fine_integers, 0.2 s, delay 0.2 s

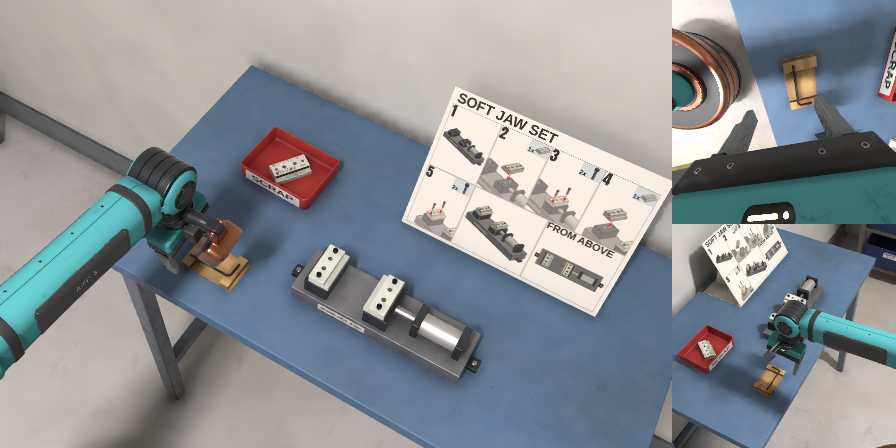R 585 26 136, 12 3 -99, 99 9 12, 80. Camera 124 -525 1240, 49 27 -83, 55 -83 5
58470,2625,13618,20734,22661,1542,7986

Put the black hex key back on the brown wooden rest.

58003,2498,15650,21212,23176,126,7986
